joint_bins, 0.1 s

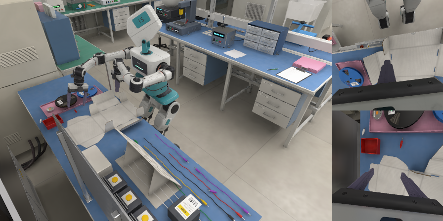R joints 96 6 -84 49 76 -84 -46, 679 -71 950, 34 -1 -94, -94 3 -34, 100. L joints 95 9 -81 111 89 -91 101, 343 -62 937, 13 -14 -98, 3 99 -14, 0. Torso joints 294. Base. Camera 1008 1333 1909, -51 -60 -62, -76 65 0

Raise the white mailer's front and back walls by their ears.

128 129 128 130 128 128 129 199 128 128 128 129 128 128 129 0 128 121 128 128
